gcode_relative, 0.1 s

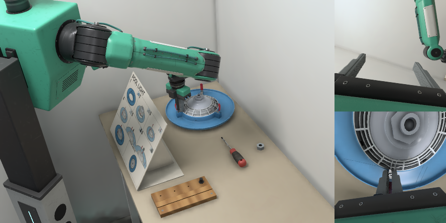R 558 -249 48, 0 -1 -100, -31 -95 1, 8. L 412 -59 407, 57 -78 27, 14 -23 -96, 110. Base. Camera -864 -1083 1202, 69 44 -58, 47 -88 -10

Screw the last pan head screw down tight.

T1 G91 G1 X-0.3 Y-0.6 Z0.0 A-0.1 B-0.2 C-10.7 S7.4
